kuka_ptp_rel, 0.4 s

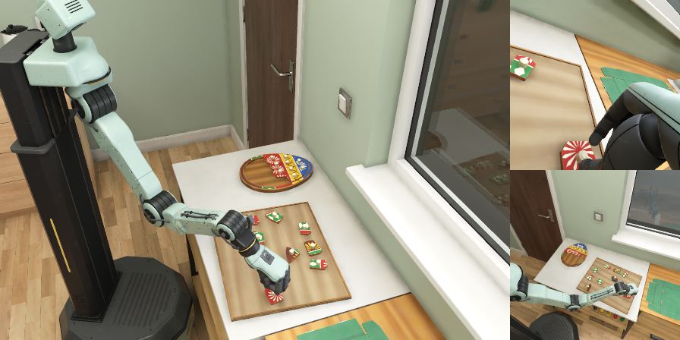R joints 33 34 82 9 -80 -13, 690 -335 810, 0 0 -100, 95 -32 0, 10, tips 19 35 148, 21 77 150, 8 52 89, -13 49 80. Torso joints 530. Base. Camera 762 -1345 2025, -10 79 -60, 99 11 -2

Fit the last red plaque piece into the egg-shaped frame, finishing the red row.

PTP_REL {A1 -0.09, A2 -0.31, A3 -0.74, A4 -0.02, A5 1.05, A6 -0.09}
GRIP(10.6)
